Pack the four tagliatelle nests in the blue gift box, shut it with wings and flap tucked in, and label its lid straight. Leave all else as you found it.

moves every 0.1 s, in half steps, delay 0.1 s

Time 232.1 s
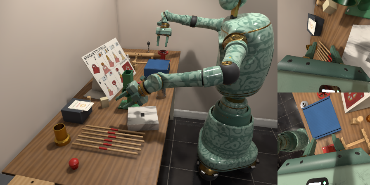C530 R537611622482588457407500537052e607581681 L470630460419557513556582491046e584583437

L501500502
R502500499500500500494
hold
R501500502500500500494
hold
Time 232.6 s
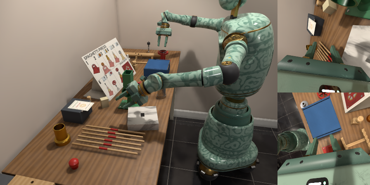C530 R538612622482588456407500537034e607581681 L470630460419557513556582491046e584583437

R502500499500500500494
R502500499
R502500499500500500494
hold
R500498500500500500494
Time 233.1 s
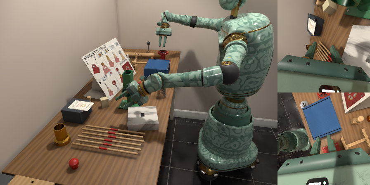C530 R538612622483588456407500537022e607582681 L470630460419557513556582491046e584583437

hold
R500498500500500500494
hold
R503500500500500500497
hold
